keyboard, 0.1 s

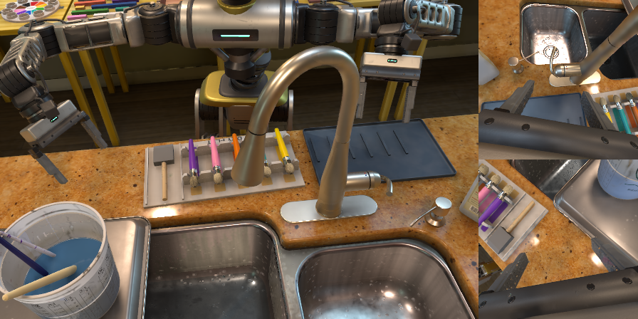R -368 598 608, 44 87 -24, -49 0 -87, 110. L 275 520 637, -13 76 -63, -98 0 21, 81. Base. Camera 1626, -3 71 71, 100 4 0

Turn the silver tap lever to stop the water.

L> r3 w11 e1 z29
